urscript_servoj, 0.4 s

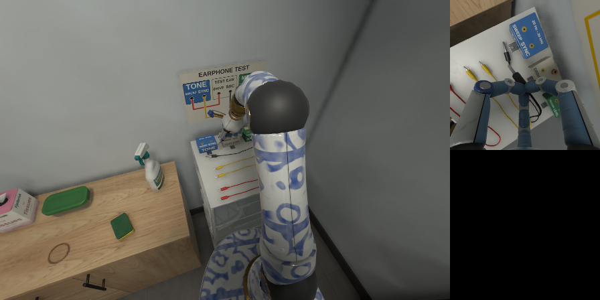R joints -9 27 -13 97 27 43 27, 604 40 129, 29 19 -94, 68 -73 6, 1, tips 0 -7 131, 9 3 133, -8 3 133. Torso joints 550. Base. Head -9 48. Camera 18 139 693, 66 -10 -74, -16 -99 0
servoj([-0.1639, 0.4737, -0.2353, 1.6982, 0.4625, 0.7420, 0.4692])
rq_move(253)
set_thumb([0.000, -0.007, 0.131])
set_index([0.009, 0.003, 0.133])
set_middle([-0.008, 0.003, 0.133])
set_torso([0.550])
set_base([0.000, 0.000, 0.0000])
set_head([-0.1560, 0.8395])

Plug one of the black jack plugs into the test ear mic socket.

servoj([-0.1997, 0.4405, -0.2484, 1.7602, 0.3467, 0.5214, 0.3270])
rq_move(255)
set_thumb([0.000, -0.003, 0.128])
set_index([-0.003, -0.002, 0.124])
set_middle([0.005, -0.002, 0.124])
set_base([0.000, 0.000, -0.0004])
set_head([-0.1589, 0.8390])
